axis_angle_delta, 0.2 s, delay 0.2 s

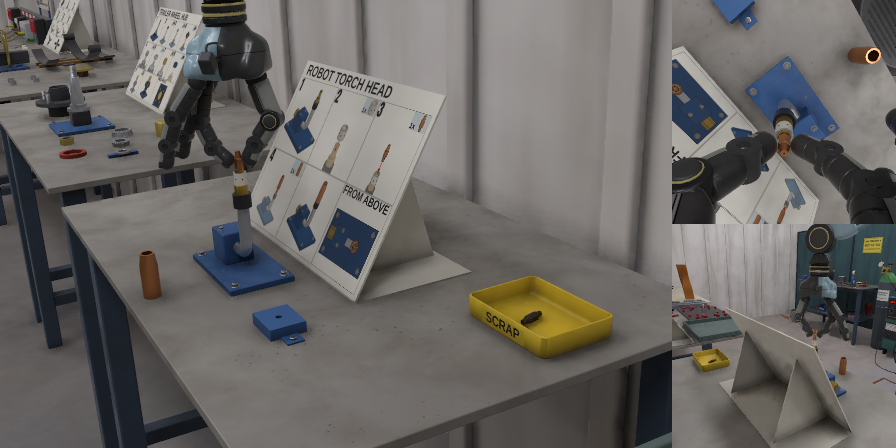R 631 -179 193, -1 -1 -100, -74 68 0, 11, tips 0 -18 175, 30 95 176, 0 16 179, -30 96 176. Camera 194 -1247 486, 45 82 -34, 87 -50 -5

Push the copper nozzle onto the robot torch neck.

position: -2.5 1.7 4.1; rotation: -0.68 -0.06 0.73 12.0; gripper: 4.4; thumb: 0.0 -1.8 0.0; index: 0.0 2.7 -1.7; middle: 0.0 1.6 -0.1; ring: 0.0 2.5 -1.7
